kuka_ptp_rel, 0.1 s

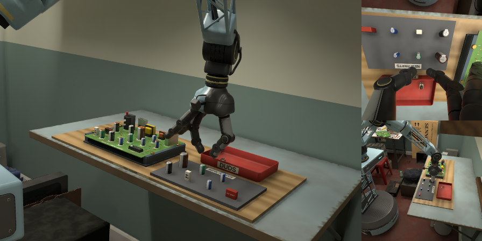R joints 17 45 30 96 -26 47 -71, 765 68 883, 0 4 -100, -10 99 4, 21, tips 0 -24 175, 30 120 161, 0 21 178, -30 121 160. Torso joints 477. Base. Camera -1 -534 1213, 71 66 -26, 69 -72 8

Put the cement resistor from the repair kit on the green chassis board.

PTP_REL {A1 1.00, A2 -1.37, A3 0.21, A4 3.11, A5 0.20, A6 -1.56, A7 -0.02}
GRIP(21.5)
SET_index({index_x 0.0, index_y -0.9, index_z 0.8})
